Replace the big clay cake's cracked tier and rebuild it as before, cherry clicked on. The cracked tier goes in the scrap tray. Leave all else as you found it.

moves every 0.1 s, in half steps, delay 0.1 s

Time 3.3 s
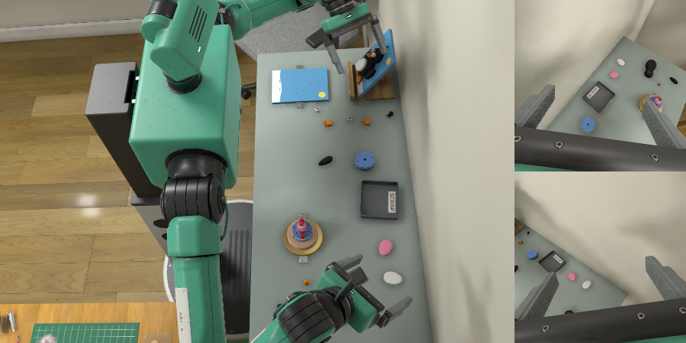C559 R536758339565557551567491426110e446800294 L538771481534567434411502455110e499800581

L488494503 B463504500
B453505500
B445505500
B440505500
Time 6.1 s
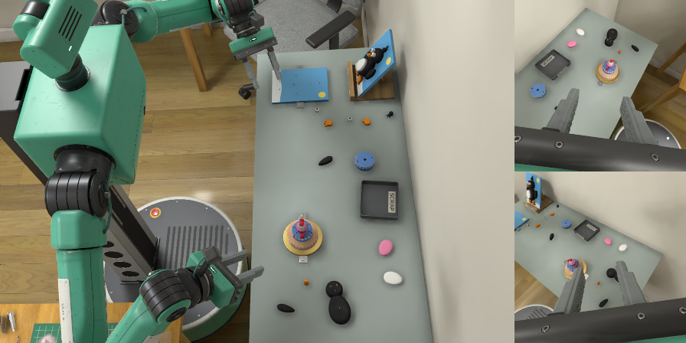C559 R473769353563560549566491426040e380805303 L478784480530568433408502461052e435808581

R508576558498500505500 L527586451504512500500
R508576558499502507500 L527584451503510501500
R508578558499502507500 L528586448504510503500
R508576558496500506500 L529584450504512503500
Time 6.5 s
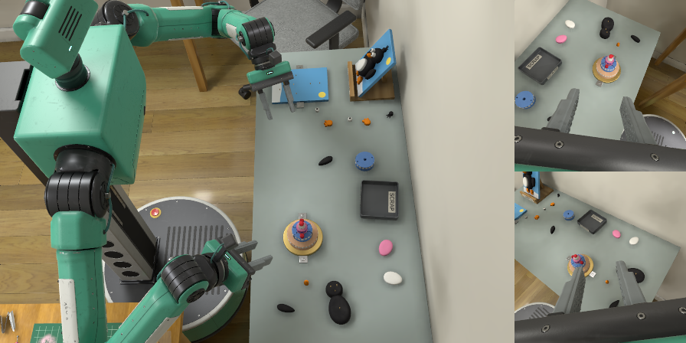C559 R476789368560564548566494425040e378809305 L485806467522571433405501470052e436817572

R508576558496500506500 L529586450504512500500
R509576560498502505500 L531586449504510500500e507532450
R508576558498502505500 L529584450503510501500e508530447
R509576556498500505500 L526580454503510501500e510524451
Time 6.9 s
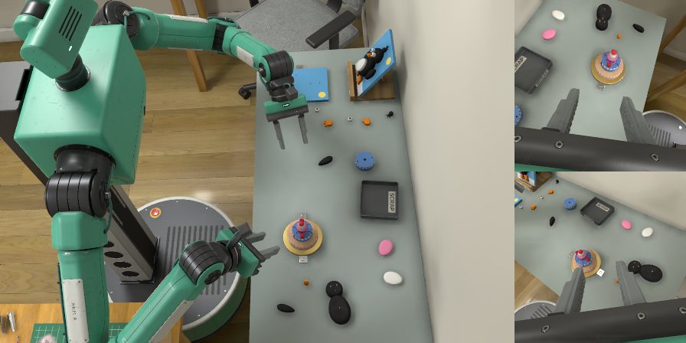C559 R478807381557567546566496425040e380813307 L492825455515574434402501479052e438824562

R510576557498500505500 L525574459503510501500
R509578560498500505500 L520554468503508501500
R509576560498502505500 L512534479
R512576556496502506500 L503516492
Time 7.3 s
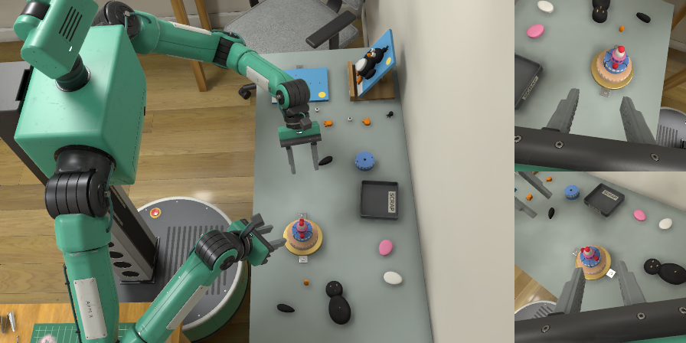C559 R481822391555570545566497425040e385823315 L498840447509575434401500486052e440828553

R518576556496500506500e524554559 L498502501500500500500
R524572550499500507500
R527564542498502505500 L499498503
R524548531497502504500
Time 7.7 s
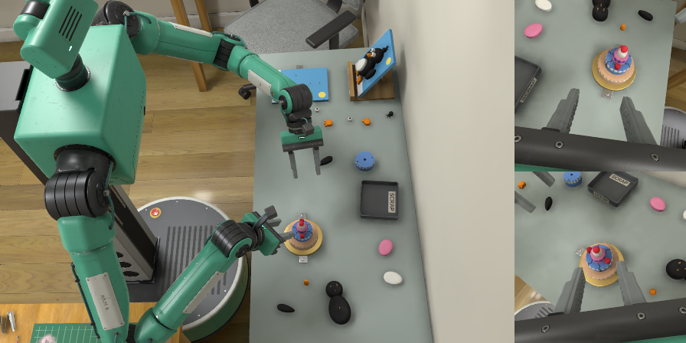C559 R485841405551574544565499424040e389834327 L499843445508575435401500487052e440828552

R516528519
R506512508
hold
hold
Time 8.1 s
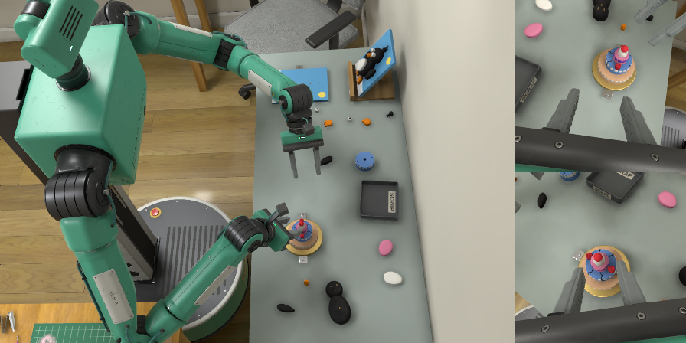C559 R489849410550575542565500424040e392838332 L499843445508575435401500487052e440828552

hold
L498498501
hold
R498496501
L496496502
R496496502
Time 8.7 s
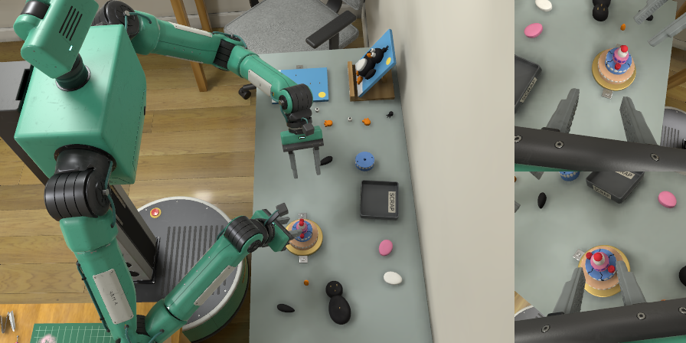C559 R489849409550575542565500424040e392838332 L499843445508575435401500487052e440828552

hold
hold
hold
R503506505
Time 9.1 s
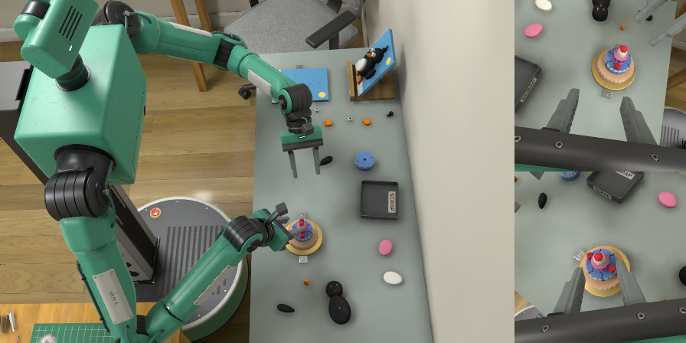C559 R489849410550575542565500424040e392838332 L499843445508575435401500487052e440828552

R510514511
R518526518
R520532524 L498498501
R519530522
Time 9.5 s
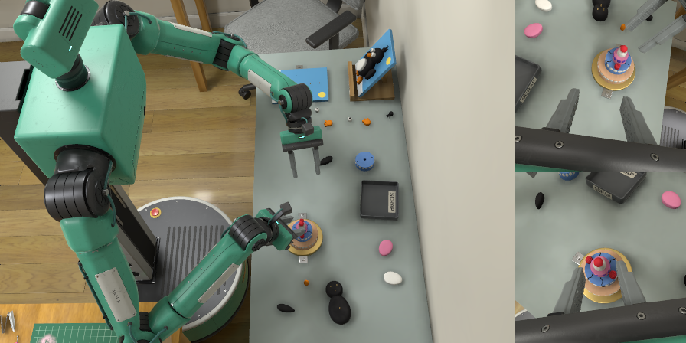C559 R492853412550575542565500424040e394839335 L499843445508575435401500487052e440828552

R515524517500500500500
R511516513
R507512510
hold
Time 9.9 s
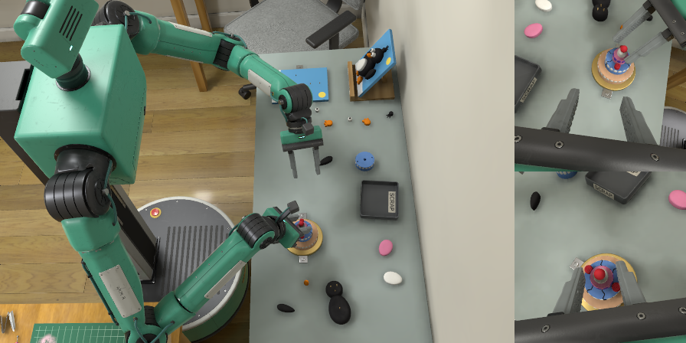C559 R496859416550575542565500424040e396842339 L499843445508575435401500487052e440828552

hold
R498498501500500500460
hold
hold
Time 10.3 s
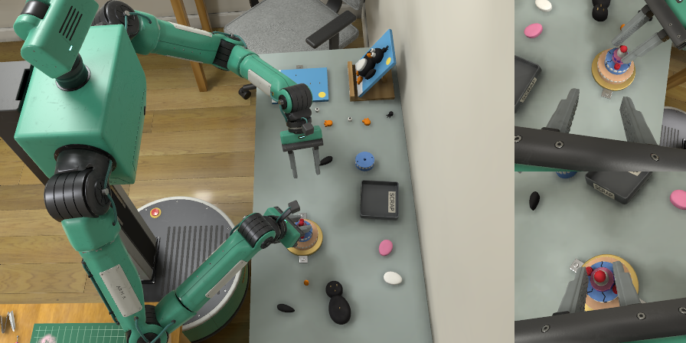C559 R496859416550576542565500424021e396842340 L499843445508575435401500487052e440828552

hold
hold
hold
R498490501 L495502489
R498480501 L491510473
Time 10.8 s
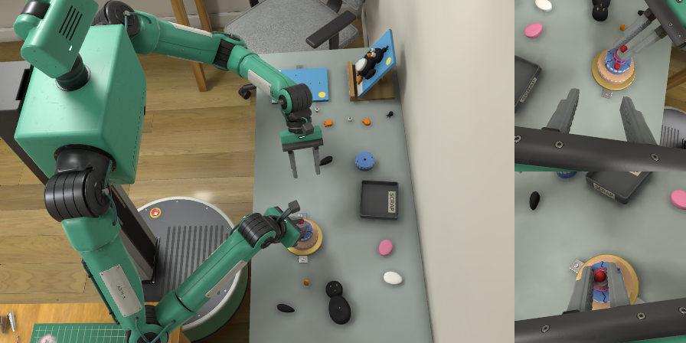C559 R496859416550576542565500424017e396842340 L499843445509575435401500487052e440828552

R498468501 L485518450
R497470499 L481526434
R497464495 L481528425
R494460487 L482528426
